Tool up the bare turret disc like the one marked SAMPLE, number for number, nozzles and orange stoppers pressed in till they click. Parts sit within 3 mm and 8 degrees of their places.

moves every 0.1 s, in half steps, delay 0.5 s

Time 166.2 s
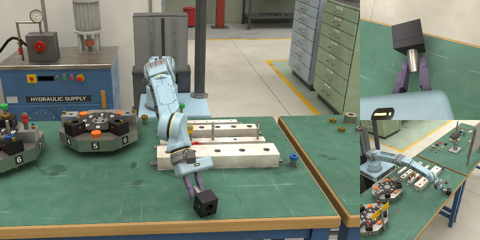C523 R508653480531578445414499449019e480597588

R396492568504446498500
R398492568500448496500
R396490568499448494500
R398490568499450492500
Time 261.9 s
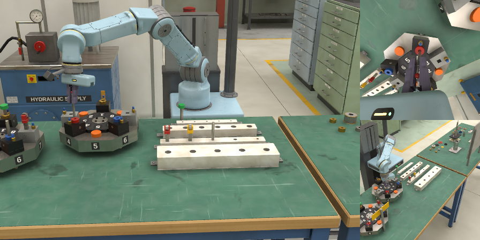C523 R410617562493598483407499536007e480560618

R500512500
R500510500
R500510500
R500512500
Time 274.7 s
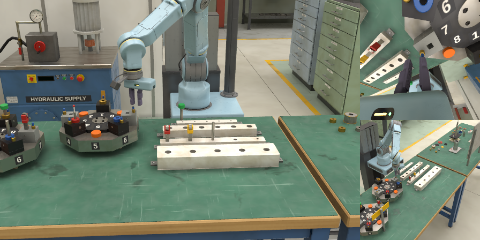C523 R460626581499600500407499536017e514539631

R500510500
R500512500
R500512500500500500500
R500506500
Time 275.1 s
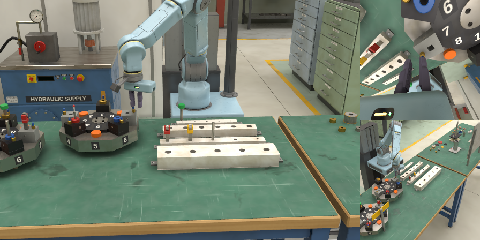C523 R460628581499600500407499536017e514540630

R500502500
R500496500
R500492500
R500490500
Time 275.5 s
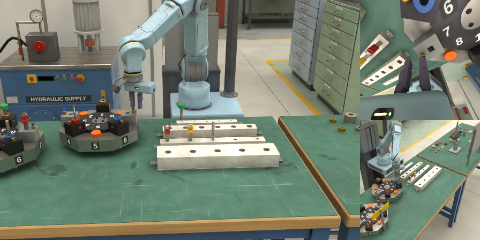C523 R460629581499600500407499536017e514540630

R500494500
hold
hold
R504482498
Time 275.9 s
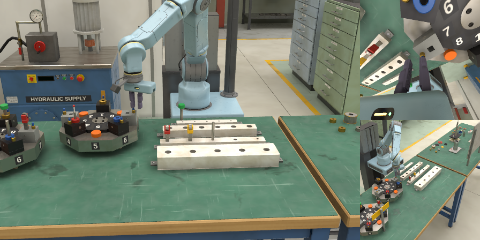C523 R460628581499600500407499536017e514540630

R512468497498498500512
R539480490496490502500
R567502479492482501500
R590518469490478501500
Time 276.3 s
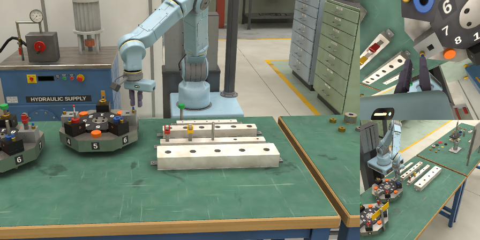C523 R460627581499600500407499536017e514540631

R598526468490476501500
R604530467490474501500
R604530469488474503500
R591526473490476503500
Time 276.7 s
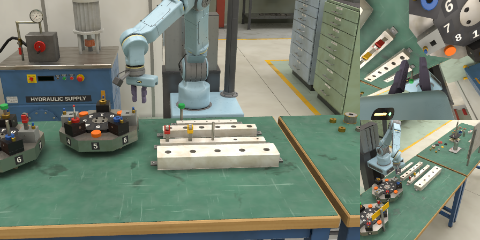C523 R466623579498600498405499531029e518537635

R573520477492482503500
R554516481494486501500
R541512488494490501500
R527508493496494500500
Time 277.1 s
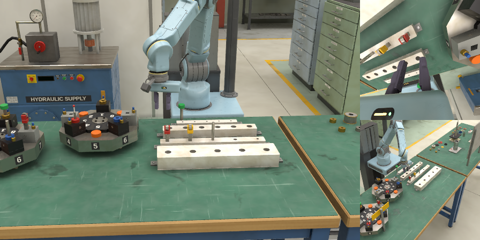C523 R487629572499599489401500513029e527536637

R519504494498496500500
R508502497
hold
R500500500
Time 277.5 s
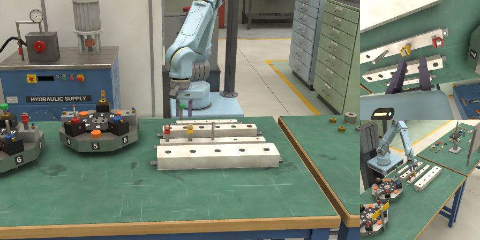C523 R501633568498599484400498501029e531536638

hold
hold
hold
R498526496500496500500
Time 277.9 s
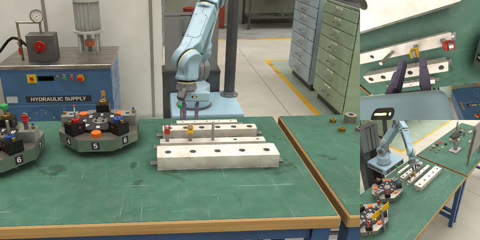C523 R506634566499598482400498497029e533537638

R499548490500494500500
R499546490
R501530494500498498500
R504516498
R506508499
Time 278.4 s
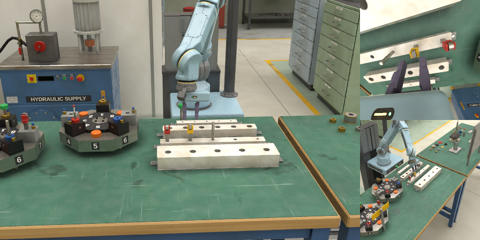C523 R506635566499598482400498497029e533537638

R506502501
hold
hold
R500500500500500500480
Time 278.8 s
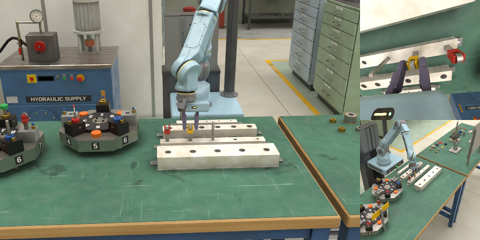C523 R506644565500598482400499494029e532541631

hold
hold
hold
hold
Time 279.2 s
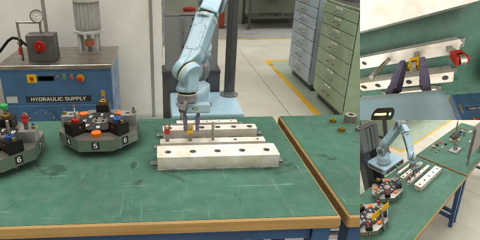C523 R507644565500598482400499494029e532541631

hold
hold
hold
R500482500
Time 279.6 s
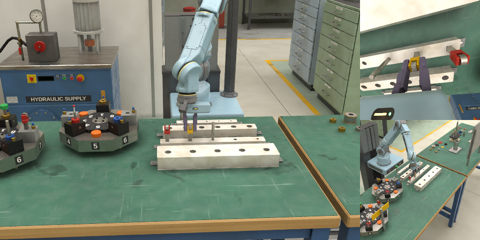C523 R507644565500598482400499494020e532541631

R498460500
R492436501500496500500
R477422504502488500500
R447418507502476502500
R419424510504466502500
R398444512504458500500
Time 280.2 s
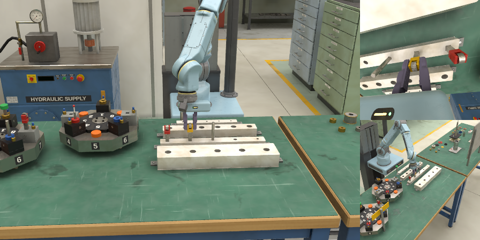C523 R507642565500598482400499494019e532540632

R390464515504452500500
R384476514504448502500
R384480514502448502500
R384484512502450500500
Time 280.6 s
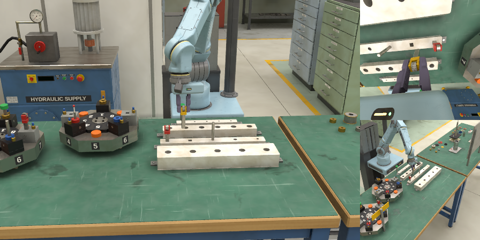C523 R496623566502599484403498477019e525534640

R382486514502450500500
R382488514500448498500
R382486514500446498500
R382486514498448498500
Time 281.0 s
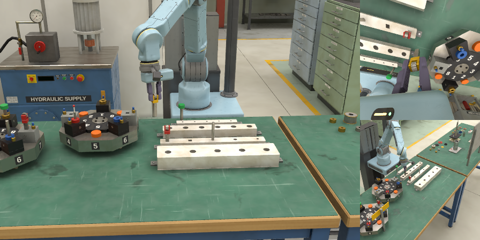C523 R474617569506599487416498446019e514534639

R384488512498448498500
R382488514498448498500
R386488512498448496500
R396492513496454496500
